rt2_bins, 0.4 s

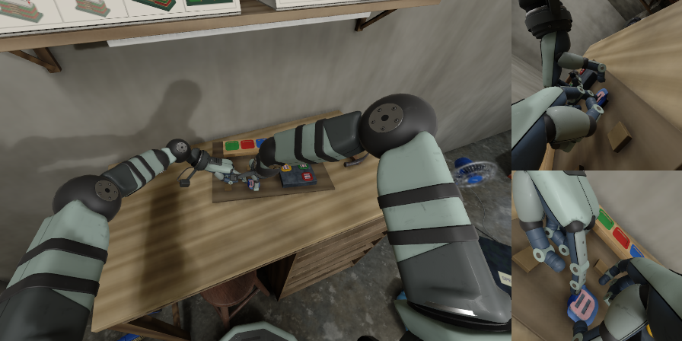R 581 -65 34, -3 10 -100, 100 -3 -3, 36, tips 12 6 94, 13 73 95, 5 36 62, -9 34 55. L 589 11 26, -4 -26 -97, 3 96 -26, 0, tips 27 -65 79, 24 -92 102, 5 -34 54, -8 -32 49. Base. Head -8 48. Camera 134 -11 588, 66 -9 -75, -14 -99 0

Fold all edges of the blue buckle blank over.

0 127 127 110 128 128 125 141 128 128 128 128 128 128 128 128 128 128 128 128 128 114 109 128 128 126 255 128 128 128 128 128 128 128 128 128 128 128 128 128 128 128 128 128
